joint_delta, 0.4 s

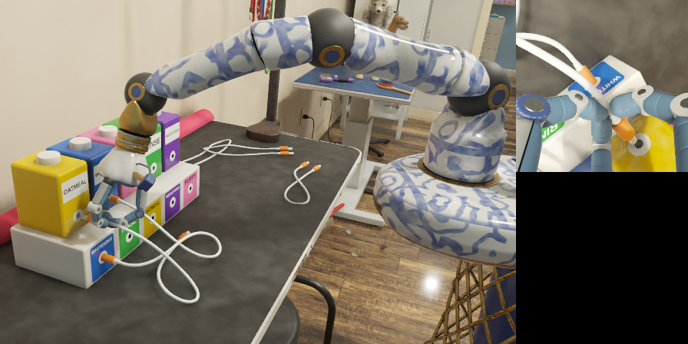R joints -18 69 -30 54 53 53 -25, 741 114 110, 25 25 -94, 96 4 27, 2, tips 0 -3 132, 11 10 133, -8 4 132. Torso joints 584. Base. Camera 529 910 582, -6 -91 -40, -100 4 7

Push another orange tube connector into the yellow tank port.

R515523496444492523522498t500510492i485488488m512493489 B500500500
